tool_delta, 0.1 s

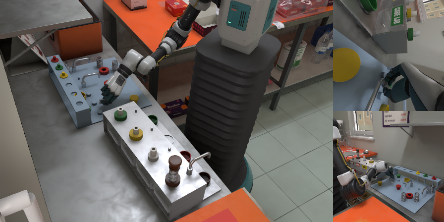R -210 984 1154, -67 75 -3, -1 -6 -100, 11, tips 15 34 124, 24 61 125, 6 59 124, -10 40 59, -21 40 53. Base. Camera 1834, 5 67 74, 100 -7 0

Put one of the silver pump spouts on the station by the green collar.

R495504490501516511489t502513496i498490497m500494497r500501499l500501498 B500500500
